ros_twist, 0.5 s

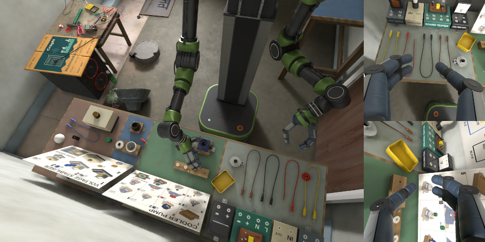R 671 -45 939, 53 67 -52, 65 7 76, 26, tips 0 -22 145, 12 21 146, -12 21 147. L 476 331 1029, 71 0 -70, 0 -100 0, 40, tips 0 29 145, 12 -28 146, -12 -28 146. Base. Camera 840 57 1912, -34 -23 -91, -32 94 -12

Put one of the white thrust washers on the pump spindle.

right_twist: {linear: {x: 0.011, y: -0.090, z: -0.103}, angular: {x: 0.31, y: 0.69, z: -0.90}}
right_gripper: {position: 0.026}
right_thumb: {thumb_x: 0.000, thumb_y: 0.000, thumb_z: 0.000}
right_index: {index_x: 0.000, index_y: 0.000, index_z: 0.000}
right_middle: {middle_x: 0.000, middle_y: 0.000, middle_z: 0.000}
left_twist: {linear: {x: 0.000, y: 0.000, z: 0.000}, angular: {x: 0.00, y: 0.00, z: 0.00}}
left_gripper: {position: 0.040}
left_thumb: {thumb_x: 0.000, thumb_y: 0.000, thumb_z: 0.000}
left_index: {index_x: 0.000, index_y: 0.000, index_z: 0.000}
left_middle: {middle_x: 0.000, middle_y: 0.000, middle_z: 0.000}
cmd_vel: {linear: {x: 0.000, y: 0.000}, angular: {z: 0.000}}
